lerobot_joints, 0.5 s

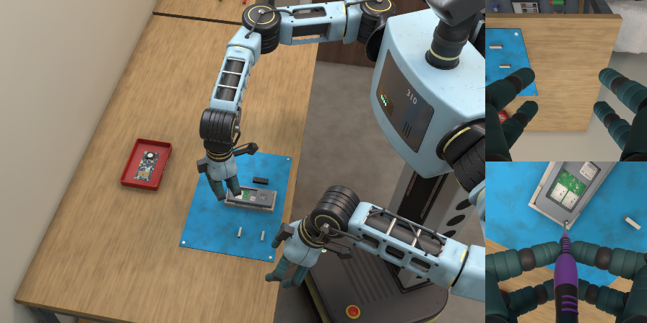R joints 90 18 -95 78 -89 85 144, 522 -47 76, 1 1 -100, -8 100 1, 3, tips 18 -10 107, 19 9 107, -19 5 109, -19 -5 109. L joints 122 67 -114 118 96 -70 -69, 478 233 178, 31 -17 -94, 49 87 0, 58, tips 19 37 131, 19 -36 131, -19 -37 131, -19 36 131. Torso joints 657. Base. Camera 707 680 1135, -19 -59 -79, -95 31 0
{"right_j1.pos": 90.0, "right_j2.pos": 18.4, "right_j3.pos": -94.5, "right_j4.pos": 77.6, "right_j5.pos": -89.1, "right_j6.pos": 84.7, "right_j7.pos": 144.4, "right_grip.pos": 3, "right_thumb_x.pos": 18.2, "right_thumb_y.pos": -9.9, "right_thumb_z.pos": 107.0, "right_index_x.pos": 18.6, "right_index_y.pos": 9.2, "right_index_z.pos": 107.5, "right_middle_x.pos": -18.6, "right_middle_y.pos": 4.7, "right_middle_z.pos": 109.1, "right_ring_x.pos": -18.6, "right_ring_y.pos": -4.6, "right_ring_z.pos": 109.3, "left_j1.pos": 122.4, "left_j2.pos": 67.1, "left_j3.pos": -114.4, "left_j4.pos": 118.4, "left_j5.pos": 96.0, "left_j6.pos": -70.1, "left_j7.pos": -69.4, "left_grip.pos": 52, "left_thumb_x.pos": 18.6, "left_thumb_y.pos": 37.5, "left_thumb_z.pos": 131.4, "left_index_x.pos": 18.6, "left_index_y.pos": -36.4, "left_index_z.pos": 131.0, "left_middle_x.pos": -18.6, "left_middle_y.pos": -36.8, "left_middle_z.pos": 131.1, "left_ring_x.pos": -18.6, "left_ring_y.pos": 36.5, "left_ring_z.pos": 131.1, "t1.pos": 657.1, "forward.pos": 0.0, "left.pos": 0.0, "turn_left.pos": 0.0}

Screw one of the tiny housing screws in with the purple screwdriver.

{"right_j1.pos": 89.5, "right_j2.pos": 19.2, "right_j3.pos": -94.6, "right_j4.pos": 78.2, "right_j5.pos": -89.7, "right_j6.pos": 84.5, "right_j7.pos": 162.2, "right_grip.pos": 0, "right_thumb_x.pos": 17.4, "right_thumb_y.pos": 0.2, "right_thumb_z.pos": 99.3, "right_index_x.pos": 25.6, "right_index_y.pos": -5.7, "right_index_z.pos": 93.5, "right_middle_x.pos": -18.6, "right_middle_y.pos": -12.7, "right_middle_z.pos": 91.8, "right_ring_x.pos": -18.6, "right_ring_y.pos": 12.6, "right_ring_z.pos": 91.9, "left_j1.pos": 121.8, "left_j2.pos": 67.1, "left_j3.pos": -114.0, "left_j4.pos": 118.3, "left_j5.pos": 95.8, "left_j6.pos": -70.1, "left_j7.pos": -69.4, "left_grip.pos": 52, "left_thumb_x.pos": 18.5, "left_thumb_y.pos": 37.1, "left_thumb_z.pos": 131.6, "left_index_x.pos": 18.6, "left_index_y.pos": -36.8, "left_index_z.pos": 131.1, "left_middle_x.pos": -18.6, "left_middle_y.pos": -37.1, "left_middle_z.pos": 131.1, "left_ring_x.pos": -18.6, "left_ring_y.pos": 36.8, "left_ring_z.pos": 131.1, "t1.pos": 657.9, "forward.pos": 0.0, "left.pos": 0.0, "turn_left.pos": 0.0}
